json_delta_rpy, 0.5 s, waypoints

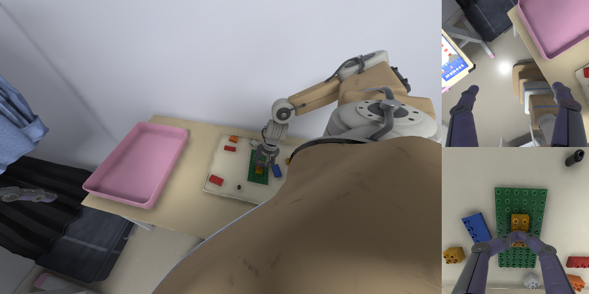R 198 -460 785, 0 -1 -100, 86 52 0, 0, tips 0 -2 141, 0 7 145. L 399 196 1089, 0 0 -100, 0 -100 0, 126, tips 0 75 146, 0 -74 147. Base. Head -45 51. Camera 69 -53 1389, 45 -44 -78, -71 -71 0

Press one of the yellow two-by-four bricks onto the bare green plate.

{"right": {"position": {"x": 1.4, "y": -1.4, "z": -2.0}, "rotation": {"roll": 0.0, "pitch": 0.1, "yaw": 0.0}, "thumb": {"thumb_x": 0.0, "thumb_y": -5.1, "thumb_z": 5.4}, "index": {"index_x": 0.0, "index_y": -2.1, "index_z": 1.0}}, "left": {"position": {"x": 1.4, "y": -1.4, "z": 0.0}}, "base": {"forward": 0.6, "left": 0.3, "turn_left": 0.1}}
